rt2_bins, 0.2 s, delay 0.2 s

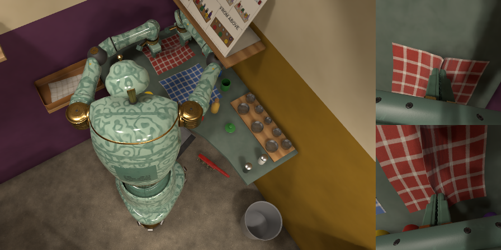R 649 -219 41, 1 0 -100, 87 49 1, 2. L 566 -60 43, 0 0 -100, 88 48 0, 2. Base. Camera -481 -171 1451, 40 -4 -91, -3 -100 3

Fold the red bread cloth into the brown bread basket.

0 128 128 128 128 128 128 253 128 128 129 128 128 128 253 128 128 128
